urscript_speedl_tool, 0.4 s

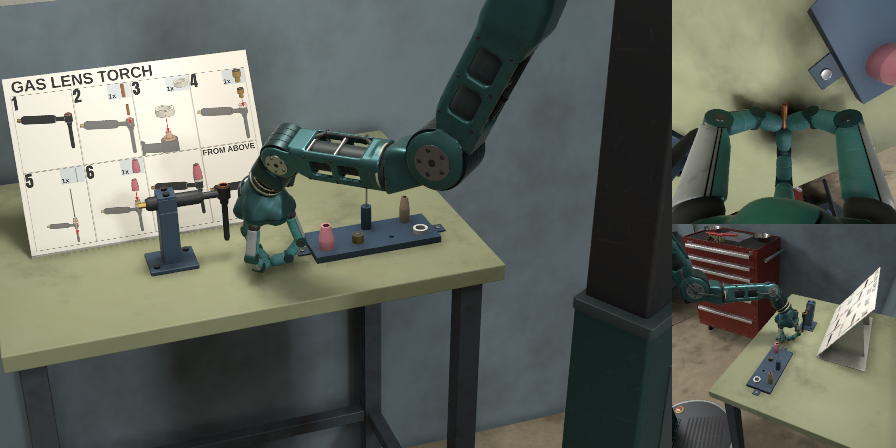R -129 913 1598, 0 100 0, 61 0 -80, 5, tips 0 -11 136, 10 6 137, -9 5 136. Base. Camera 1771, -1 46 89, 100 2 0

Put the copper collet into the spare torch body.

speedl(in_tool([0.000, 0.001, -0.011, 0.00, 0.00, 0.00]), a=5)
rq_move(255)
set_thumb([0.000, 0.004, -0.004])
set_index([-0.005, -0.003, -0.006])
set_middle([0.002, -0.002, -0.006])
set_base([0.000, 0.000, 0.000])
